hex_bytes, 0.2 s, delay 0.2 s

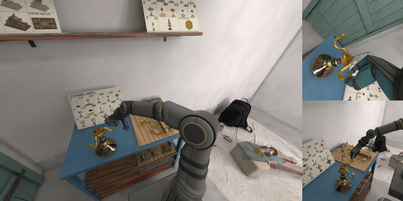R -227 480 406, -8 95 31, -100 -7 -5, 6, tips 14 25 104, 14 49 105, 6 38 52. Base. Camera 708, 0 59 81, 100 0 0

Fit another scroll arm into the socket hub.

80B7FB83C800800800FFF800800800800800800800800800800800800
